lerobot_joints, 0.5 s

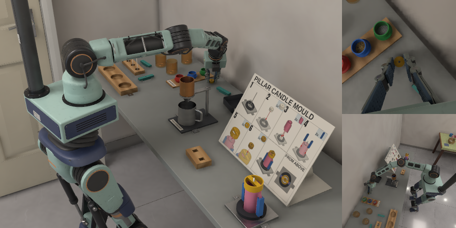R joints 20 88 55 50 -43 42 -43, 769 115 34, 29 39 -87, 81 -59 0, 25. Torso joints 419. Base. Camera -647 -1303 1078, 54 66 -53, 77 -64 -2
{"j1.pos": 20.1, "j2.pos": 87.6, "j3.pos": 55.1, "j4.pos": 50.2, "j5.pos": -42.5, "j6.pos": 41.8, "j7.pos": -43.2, "grip.pos": 18, "t1.pos": 419.0, "forward.pos": 0.0, "left.pos": 0.0, "turn_left.pos": 0.0}

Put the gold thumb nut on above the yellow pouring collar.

{"j1.pos": 30.8, "j2.pos": 73.1, "j3.pos": 55.4, "j4.pos": 69.3, "j5.pos": -42.9, "j6.pos": 42.1, "j7.pos": -31.9, "grip.pos": 10, "t1.pos": 419.5, "forward.pos": -0.1, "left.pos": 0.0, "turn_left.pos": 0.0}
